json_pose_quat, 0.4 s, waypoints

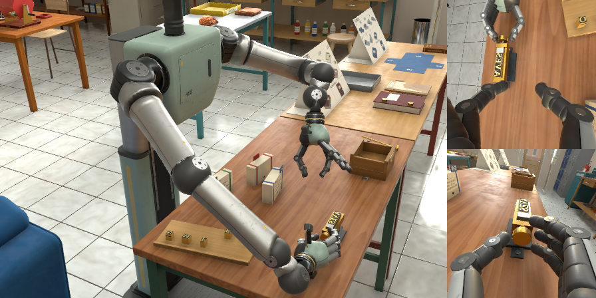R 637 -130 859, -5 99 -16, 97 8 24, 34, tips 0 -26 144, 23 19 145, 0 26 147, -23 20 145. L 539 14 976, 24 -52 -82, -97 -5 -26, 38, tips 0 29 145, 23 -103 129, 0 -27 147, -23 -102 129. Base. Camera 1003 -1197 1714, -49 75 -46, 85 53 -3
{"right": {"position": [0.637, -0.130, 0.859], "rotation": [0.412, -0.455, -0.609, -0.502], "gripper": 0.034, "thumb": [0.000, -0.026, 0.144], "index": [0.023, 0.019, 0.145], "middle": [0.000, 0.026, 0.147], "ring": [-0.023, 0.020, 0.145]}, "left": {"position": [0.539, 0.014, 0.976], "rotation": [0.098, 0.665, -0.684, 0.283], "gripper": 0.038, "thumb": [0.000, 0.029, 0.145], "index": [0.023, -0.103, 0.129], "middle": [0.000, -0.027, 0.147], "ring": [-0.023, -0.102, 0.129]}, "base": [0.000, 0.000, 0.000]}

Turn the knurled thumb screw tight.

{"right": {"position": [0.637, -0.130, 0.858], "rotation": [0.129, -0.121, -0.751, -0.636], "gripper": 0.033, "index": [0.023, 0.024, 0.147], "middle": [0.000, 0.025, 0.147], "ring": [-0.023, 0.024, 0.146]}, "left": {"position": [0.539, 0.015, 0.976], "index": [0.023, -0.102, 0.129], "middle": [0.000, -0.027, 0.146]}}
